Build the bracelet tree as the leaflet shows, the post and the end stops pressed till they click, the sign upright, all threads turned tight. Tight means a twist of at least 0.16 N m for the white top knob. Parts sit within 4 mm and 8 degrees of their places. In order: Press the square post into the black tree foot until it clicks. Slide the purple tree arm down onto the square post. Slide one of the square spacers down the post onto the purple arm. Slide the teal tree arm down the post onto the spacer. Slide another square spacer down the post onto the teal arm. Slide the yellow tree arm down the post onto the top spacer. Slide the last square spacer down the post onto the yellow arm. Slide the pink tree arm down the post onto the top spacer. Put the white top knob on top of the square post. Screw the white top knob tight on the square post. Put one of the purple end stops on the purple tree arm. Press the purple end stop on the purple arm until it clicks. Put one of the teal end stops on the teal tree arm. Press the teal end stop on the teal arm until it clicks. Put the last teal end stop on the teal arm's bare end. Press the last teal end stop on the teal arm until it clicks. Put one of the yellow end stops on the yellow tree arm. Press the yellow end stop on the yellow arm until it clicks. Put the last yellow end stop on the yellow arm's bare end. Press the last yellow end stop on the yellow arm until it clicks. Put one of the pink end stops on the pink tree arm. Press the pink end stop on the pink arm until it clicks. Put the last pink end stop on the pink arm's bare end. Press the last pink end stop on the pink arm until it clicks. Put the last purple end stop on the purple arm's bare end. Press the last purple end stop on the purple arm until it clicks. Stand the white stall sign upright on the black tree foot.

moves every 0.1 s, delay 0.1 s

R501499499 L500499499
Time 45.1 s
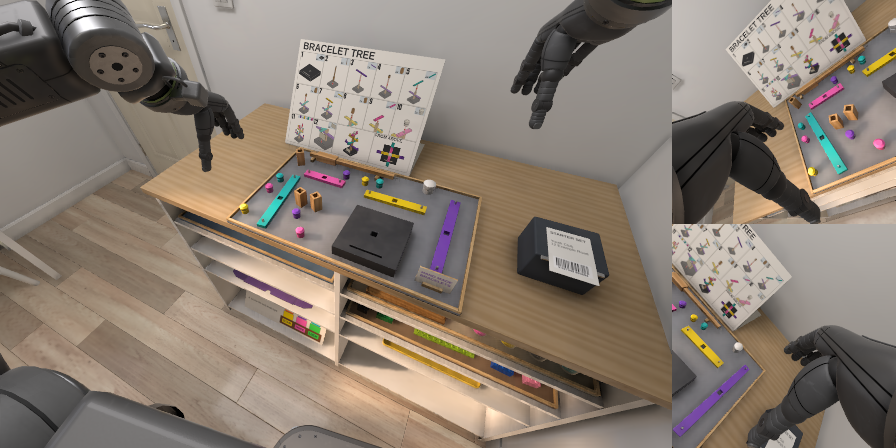C547 R560531335500600500526500597081t513490603i518589604m503590605r489590602l476588586e597491249 L453557350500600500474500403081t513510603i518411604m503410605r489410602l476412586e386526284

B502504498
B508513491
R499500499 B515526483
B522538475
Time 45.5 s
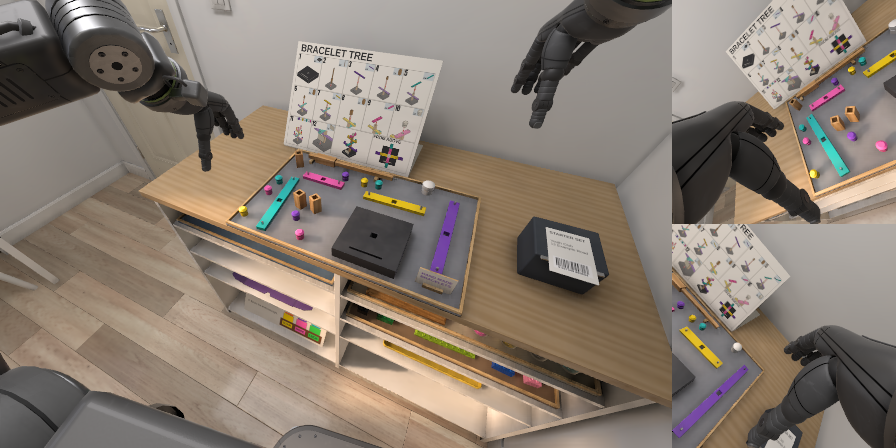C547 R560531336499600500526500597081t513490603i518589604m503590605r489590602l476588586e596492251 L453557350500600500474500403081t513510603i518411604m503410605r489410602l476412586e385526285

B528547470
L497501501 B531552466
B532553466
B530550467
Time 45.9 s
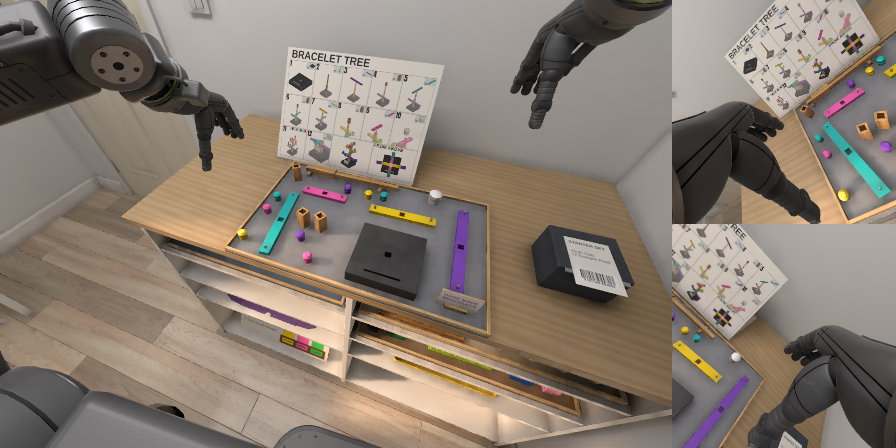C547 R560532335500600500526500597081t513490603i518589604m503590605r489590602l476588586e597491249 L453557350500600499474500403081t513510603i518411604m503410605r489410602l476412586e386525284

R502499497 B526544471
B520534477
B513522486
hold
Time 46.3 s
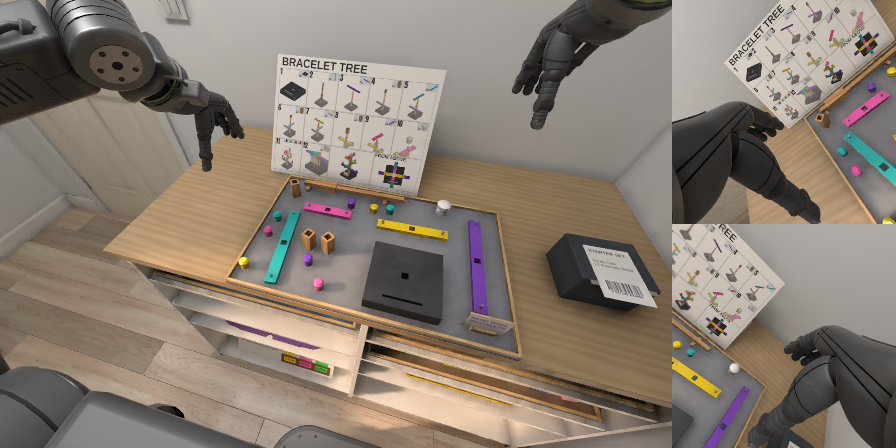C548 R560531335500600500526500597081t513490603i518589604m503590605r489590602l476588586e598491248 L454557349501600499475500403081t513510603i518411604m503410605r489410602l476412586e387525282

hold
hold
hold
hold
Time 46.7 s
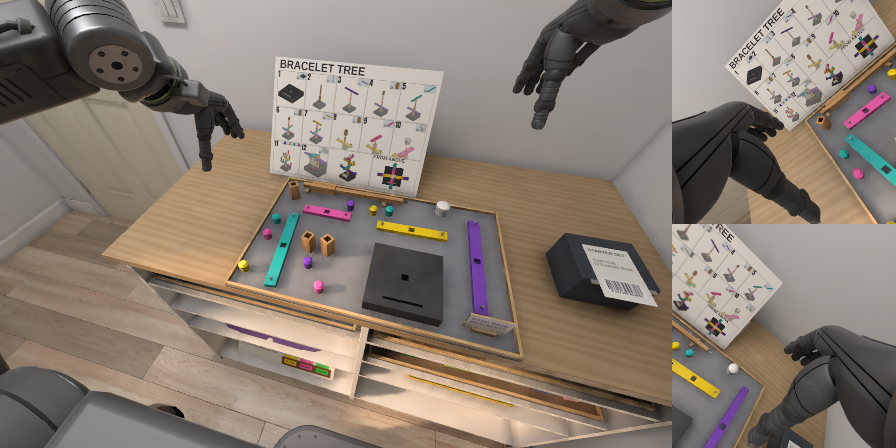C547 R560531335500600500526500597081t513490603i518589604m503590605r489590602l476588586e597491250 L453557350500600500474500403081t513510603i518411604m503410605r489410602l476412586e385525284

hold
hold
hold
hold
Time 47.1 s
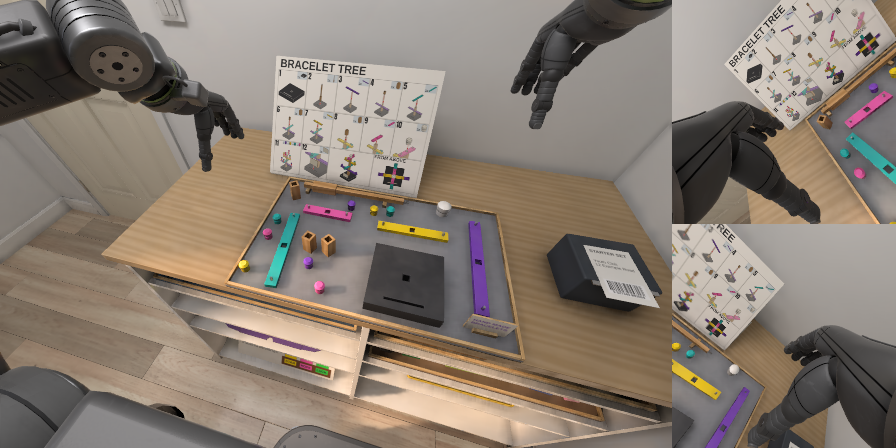C547 R560531335500600500526500597081t513490603i518589604m503590605r489590602l476588586e597491249 L453557350500600500474500403081t513510603i518411604m503410605r489410602l476412586e386525283

hold
hold
hold
Ri499500500m500493500r500498500
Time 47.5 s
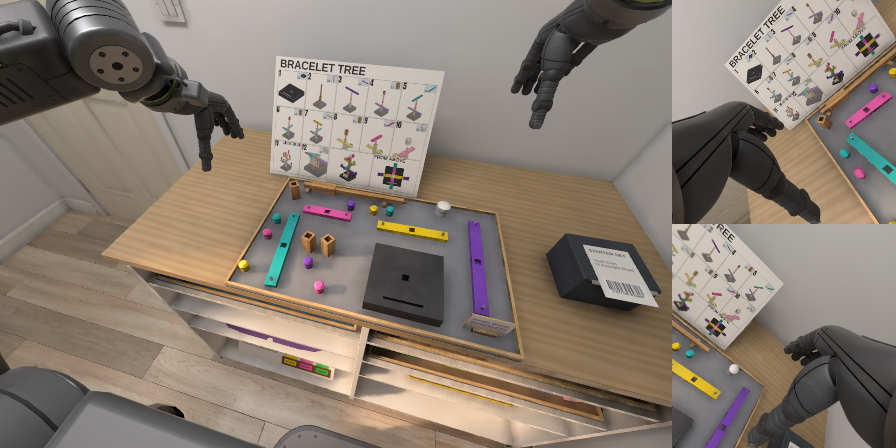C547 R560531335500600500526500597081t513490603i518589604m503590605r489590602l476588586e597491249 L453557350500600500474500403081t513510603i518411604m503410605r489410602l476412586e386525284

Ri497500500m500474495r500479500l501492504
Ri496500500m501455478r501454487l503466504
Ri496500500m502457461r502450465l506448486
Rm501475464r502468455l505457464
